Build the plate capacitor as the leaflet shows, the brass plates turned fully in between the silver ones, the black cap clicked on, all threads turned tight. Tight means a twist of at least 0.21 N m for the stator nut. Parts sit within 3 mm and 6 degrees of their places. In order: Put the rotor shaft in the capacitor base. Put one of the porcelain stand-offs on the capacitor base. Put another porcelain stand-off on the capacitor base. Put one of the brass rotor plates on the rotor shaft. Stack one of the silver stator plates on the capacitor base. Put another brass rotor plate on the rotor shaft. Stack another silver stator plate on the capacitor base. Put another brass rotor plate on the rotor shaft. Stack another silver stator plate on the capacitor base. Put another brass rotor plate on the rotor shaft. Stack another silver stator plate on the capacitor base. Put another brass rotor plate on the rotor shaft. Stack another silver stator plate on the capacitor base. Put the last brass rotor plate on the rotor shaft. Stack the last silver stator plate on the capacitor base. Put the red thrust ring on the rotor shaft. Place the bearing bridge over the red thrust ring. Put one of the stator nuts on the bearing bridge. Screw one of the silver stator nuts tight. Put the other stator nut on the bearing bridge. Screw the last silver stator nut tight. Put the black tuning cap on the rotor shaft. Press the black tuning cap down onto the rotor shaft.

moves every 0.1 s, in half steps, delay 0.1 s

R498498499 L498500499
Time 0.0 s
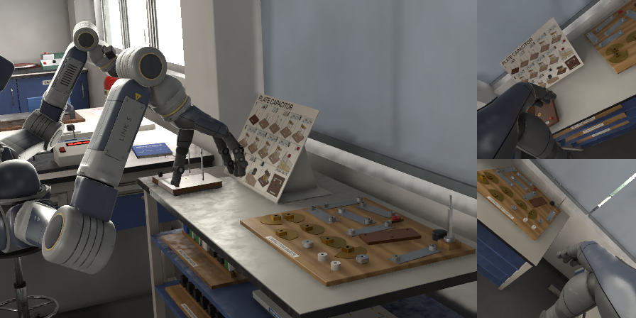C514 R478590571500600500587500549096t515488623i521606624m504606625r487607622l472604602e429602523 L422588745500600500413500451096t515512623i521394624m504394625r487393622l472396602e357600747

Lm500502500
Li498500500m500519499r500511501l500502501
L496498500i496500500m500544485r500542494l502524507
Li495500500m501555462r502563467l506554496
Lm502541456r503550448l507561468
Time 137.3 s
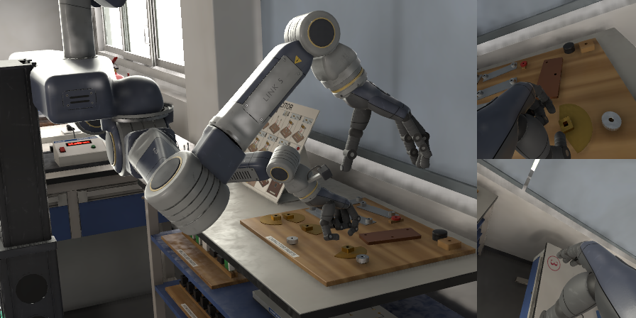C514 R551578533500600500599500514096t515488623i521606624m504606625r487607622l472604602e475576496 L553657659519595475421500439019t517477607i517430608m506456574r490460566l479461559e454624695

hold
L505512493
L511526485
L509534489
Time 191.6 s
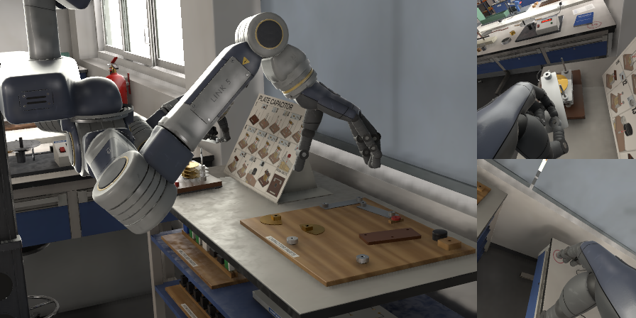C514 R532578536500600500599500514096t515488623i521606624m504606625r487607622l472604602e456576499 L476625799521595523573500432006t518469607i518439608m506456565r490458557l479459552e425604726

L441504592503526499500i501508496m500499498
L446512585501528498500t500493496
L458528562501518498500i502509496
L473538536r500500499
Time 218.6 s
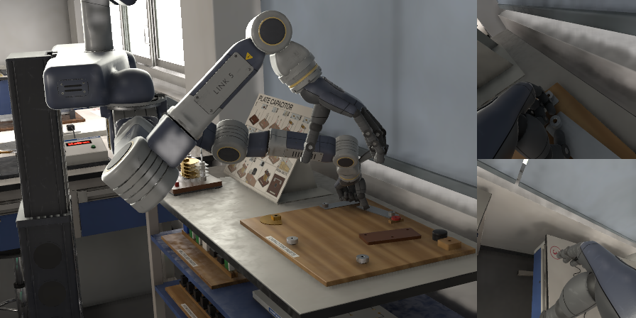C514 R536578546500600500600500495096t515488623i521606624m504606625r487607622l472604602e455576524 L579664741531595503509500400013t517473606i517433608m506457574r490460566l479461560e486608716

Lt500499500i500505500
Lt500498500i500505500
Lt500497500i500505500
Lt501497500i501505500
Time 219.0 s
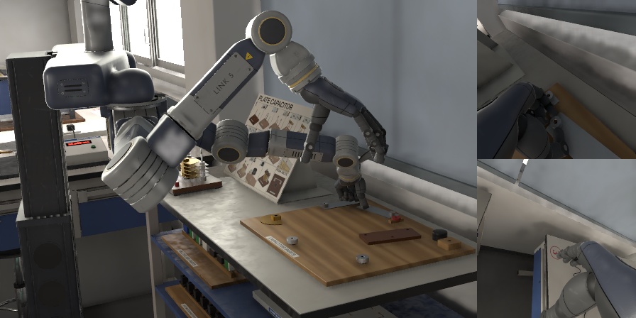C514 R536578546500600500600500495096t515488623i521606624m504606625r487607622l472604602e455576524 L579664741531595503509500400008t517470606i518438608m506457574r490460566l479461560e486608716

Lt500501500i500501500
Lt501498498i501503498m500500499r500500499l500500499
Lt501494497i501505496m500500497r500500497l500500497
Lt501492496i501507496l501500497
Lt500494497m500500497r500500497
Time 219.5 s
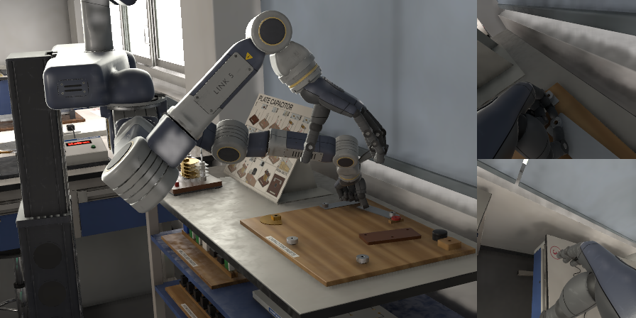C514 R536578546500600500600500495096t515488623i521606624m504606625r487607622l472604602e455576524 L579664741531595503509500400005t518469606i519441608m506457573r490460564l479461559e486608716

Lt500493497i501508496m500500497r500500497l501499497
Lm500500497
Li502509496m500500497r500500497l500500498
Lm500500497r500499497l500500498
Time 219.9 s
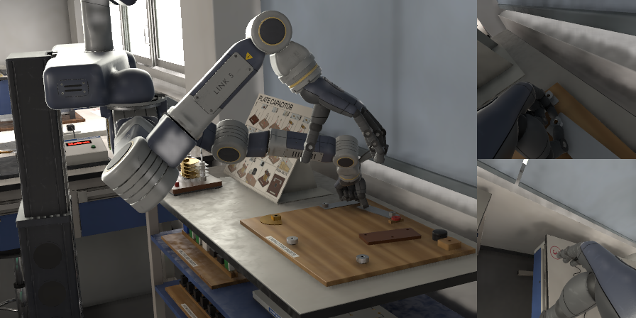C514 R536578546500600500600500495096t515488623i521606624m504606625r487607622l472604602e455576524 L579664741531595503509500400004t518468606i518440608m506456569r490460561l479460555e486608716

L497494501
L497468501m500500497r500499498l500499498
L497438501
L495412502
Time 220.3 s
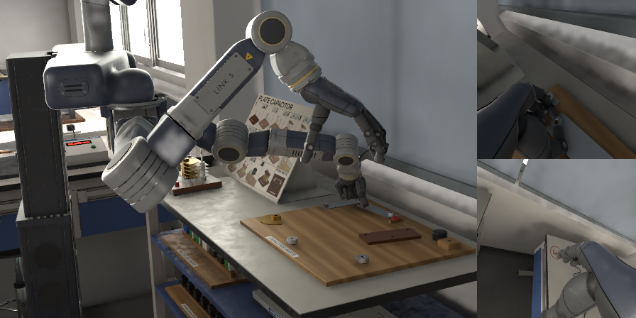C514 R536578546500600500600500495096t515488623i521606624m504606625r487607622l472604602e455576524 L579662741531595503509500400004t518468606i519440608m506456566r490459558l479460553e486607716

L495394502m500499498r500499499l500499499
L497388501
L497392501
L497408501r499499499l500499499
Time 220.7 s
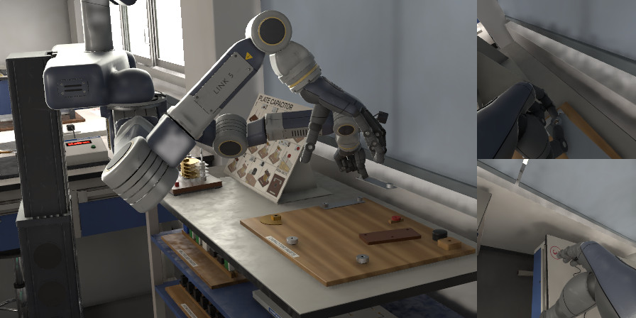C514 R536578546500600500600500495096t515488623i521606624m504606625r487607622l472604602e455576524 L578640741531595503509500400004t518467606i519441608m506456563r490458557l478459552e487604721

L497428501
L497460501
L497486501
hold
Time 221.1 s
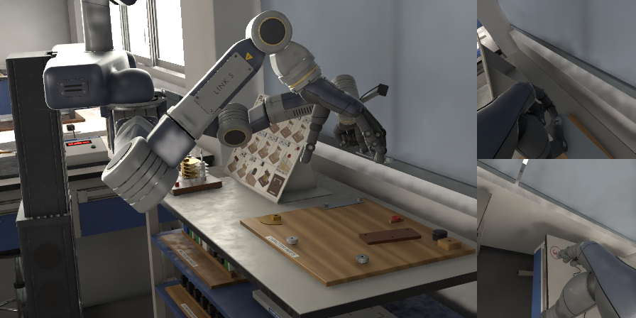C514 R536578546500600500600500495096t515488623i521606624m504606625r487607622l472604602e455576524 L578625741531595503509500400004t518467606i519441608m506455563r490458556l478458551e489598721

hold
B499497495
B496490481
B492480463
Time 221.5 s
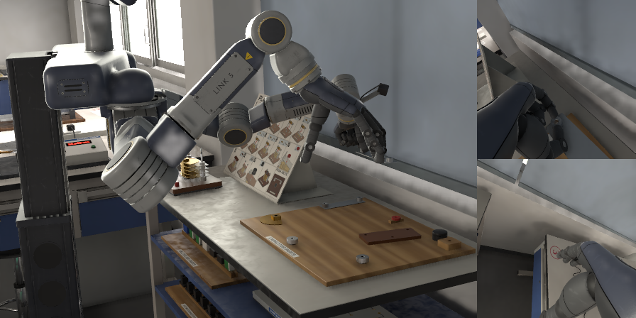C514 R536578546500600500600500495096t515488623i521606624m504606625r487607622l472604602e454576523 L579625741531595503509500400004t518467606i519441608m506455563r490458556l478458551e490598720

B489473451
B488471447
B489475453
B493483468
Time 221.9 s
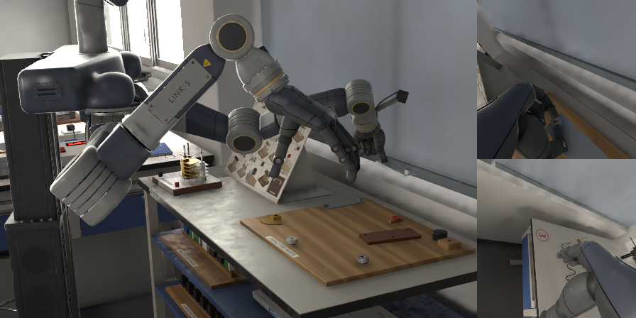C514 R519578518500600500598500481096t515488623i521606624m504606625r487607622l472604602e435576508 L588625706531595499495500400004t517467606i519441608m506455563r490458556l478458551e497598699

hold
hold
hold
hold
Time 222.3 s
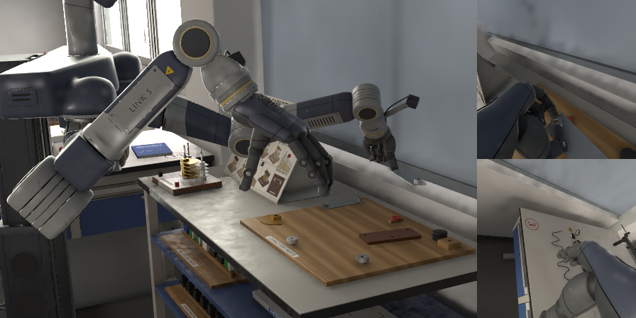C514 R511578508500600500597500476096t515488623i521606624m504606625r487607622l472604602e427576502 L590625692531595498490501401004t517467606i519441608m506455563r490458556l478458551e499597689

hold
hold
hold
L498500506498500499500
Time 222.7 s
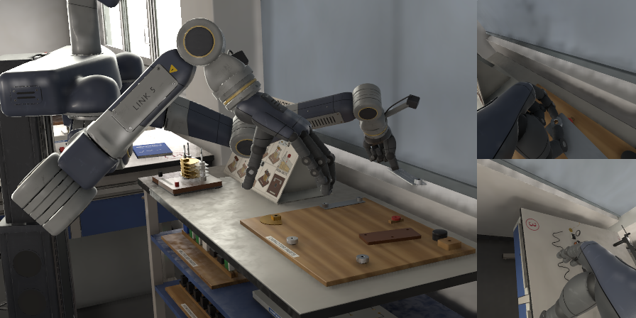C514 R511578508500600500597500476096t515488623i521606624m504606625r487607622l472604602e427576502 L590625692531595497490501401004t517467606i519441608m506455563r490458556l478458551e499598689

hold
hold
L474498524
L452496547
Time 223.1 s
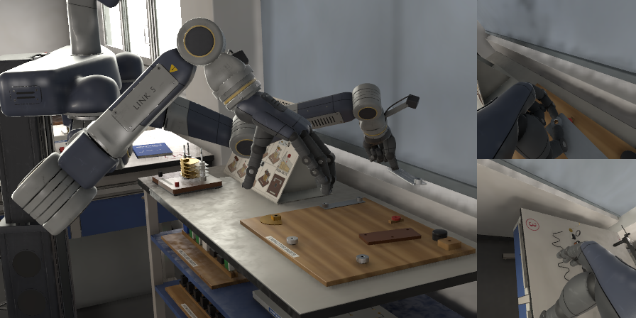C514 R511578509500600500597500476096t515488623i521606624m504606625r487607622l472604602e427576502 L590625692531595497490500401004t517467606i519441608m506455563r490458556l478458551e499598690

L435498570501498498500
L426500581
L421502586498498499500
L422500584
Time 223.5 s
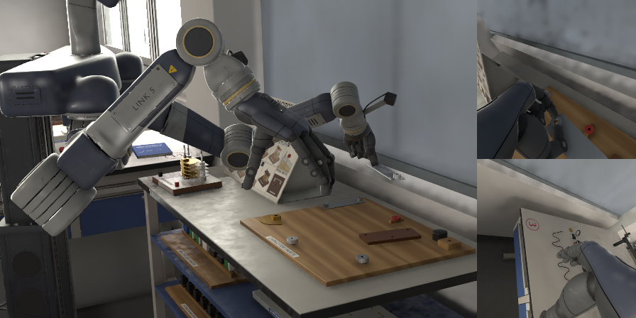C514 R511578508500600500597500476096t515488623i521606624m504606625r487607622l472604602e427576502 L578624705532595498490501400004t517467606i519441608m506455563r490458556l478458551e491610702

L423498582500498500500e446538555
L423500582e444534550
L423500582500496500500e442532543
L423500582
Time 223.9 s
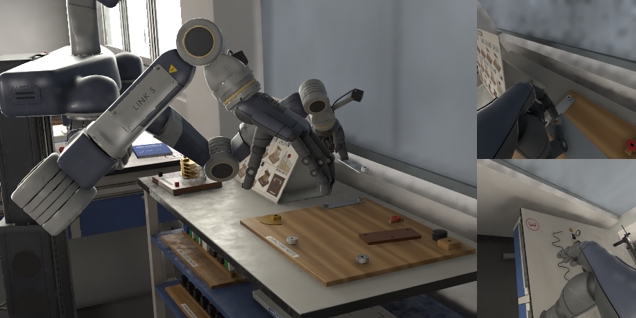C514 R511578509500600500597500476096t515488623i521606624m504606625r487607622l472604602e427576502 L561625723533594498491501400004t517467606i519440608m506455563r490458556l478458551e478619715

L422500584500498500500
L422500584
L423500582500498500500
L424500580501498498500e440520522
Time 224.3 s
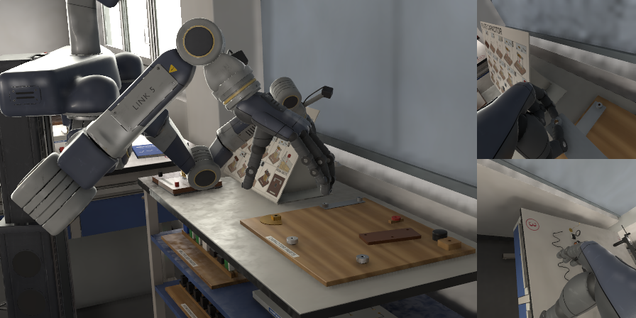C514 R511578509500600500597500476096t515488623i521606624m504606625r487607622l472604602e427576502 L545625742533594498493500400004t517467606i519440608m506455563r490458556l478458551e465626722

L423498582
L421498581500498500500
L421500581500496500500
L423500582
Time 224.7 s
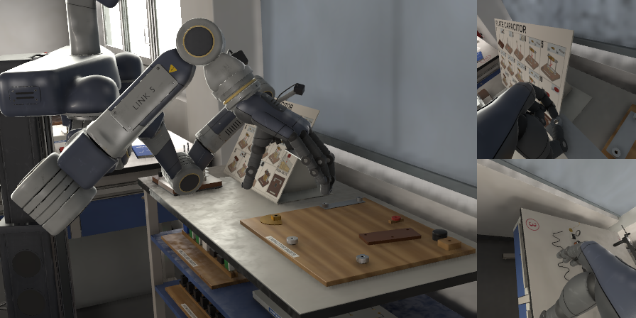C514 R511578509500600500597500476096t515488623i521606624m504606625r487607622l472604602e427576502 L528625760534594499495501400004t517467606i519440608m506455563r490458556l478458551e452630725

L423500582501498498500e452506510
L424500580501498498500t501494497i501509494r500499500e454504511
L422500580e460500511
L421498581501498498500e465498511
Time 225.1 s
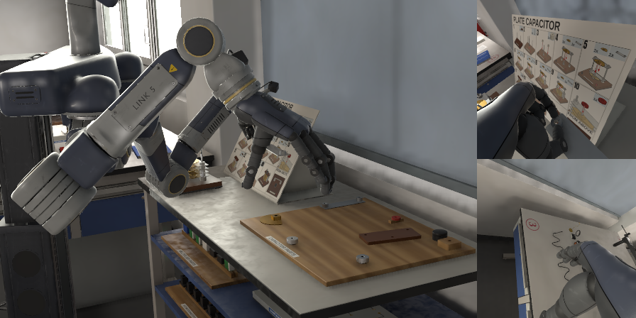C514 R511578509500600500597500476096t515488623i521606624m504606625r487607622l472604602e427576502 L512625778535594500496501400004t518467606i519440608m506455563r490457556l478458551e442632727

L423498582e466494514
L423500582501498498500
L423500582
L422500580500496500500
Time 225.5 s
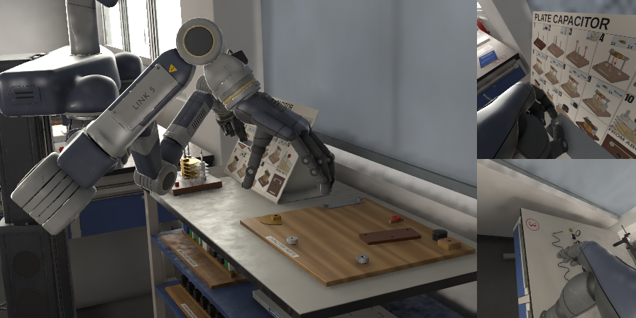C514 R511578509500600500597500476096t515488623i521606624m504606625r487607622l472604602e427576502 L495625796535594500497501400005t518468607i518440608m506455563r490457556l478458551e434631730

L422498580
L422498580503498499500
L424498580e469474526
L424500580501498498500
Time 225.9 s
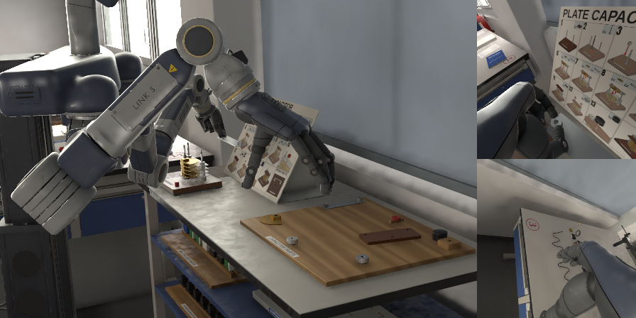C514 R511578509500600500597500476096t515488623i521606624m504606625r487607622l472604602e427576502 L479625814535593501499502400005t518468607i518440608m506455563r490457556l478458551e429627735

L421500581501496498500
L422500580
L425504579501498498500
L428512576
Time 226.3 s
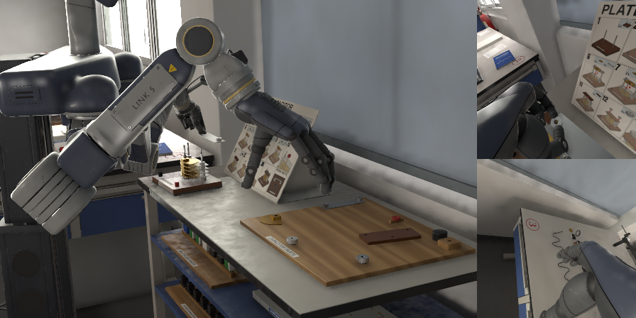C514 R511578509500600500597500476096t515488623i521606624m504606625r487607622l472604602e427576502 L462625832536593502500502400005t518468607i518440608m506455563r490457556l478458551e423619742

L445528557503498499500
L463538534
L482526516
L496506505
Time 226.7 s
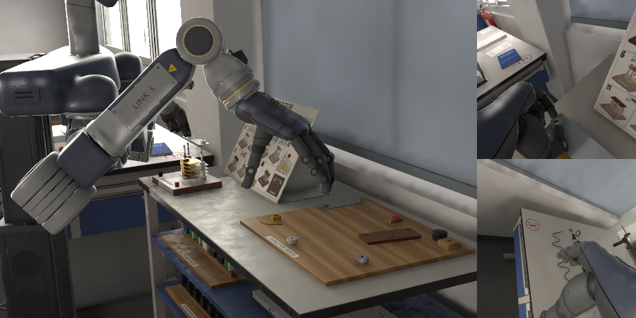C514 R511578509500600500597500476096t515488623i521606624m504606625r487607622l472604602e427576502 L450631845537593502501502400005t518468607i518440608m506455563r490457556l478458551e421613746

hold
hold
hold
hold
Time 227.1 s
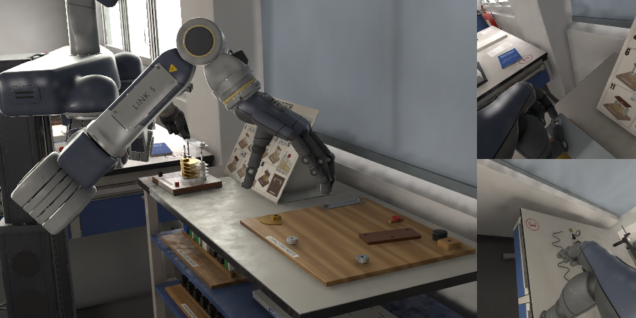C514 R511578509500600500597500476096t515488623i521606624m504606625r487607622l472604602e427576502 L450632846537593503501503400005t518468607i518440608m506455563r490457556l478458551e421613746

L499500497
L500500496
hold
hold
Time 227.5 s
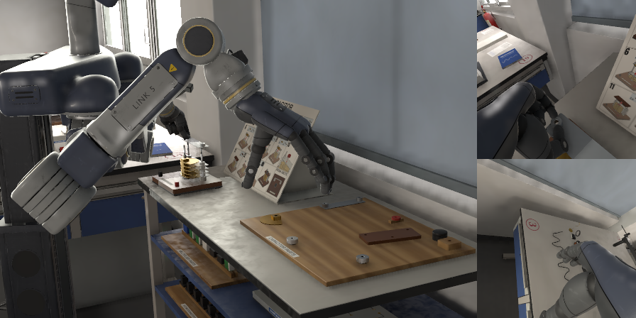C514 R511578509500600500597500476096t515488623i521606624m504606625r487607622l472604602e427576502 L450632846537593503501503400005t518468607i518440608m506455563r490457556l478458551e421613746

hold
L496500498499502497500
L496502500500504496500
L494502499502504496500
L494502499502504496500
